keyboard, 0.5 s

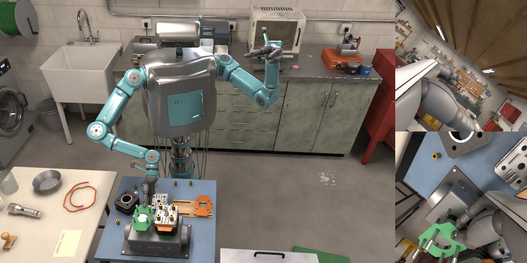R -230 1089 841, -7 12 -99, 2 99 12, 0, tips 15 40 124, 20 51 125, 4 52 125. L 222 463 1017, -80 -5 -60, -59 27 76, 96, tips 15 12 123, 21 -106 124, 4 -106 125. Base. Camera 2015, 0 62 78, 100 0 0

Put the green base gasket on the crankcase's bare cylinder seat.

R> a1 f17 thumb -2 1 0 index 0 2 0
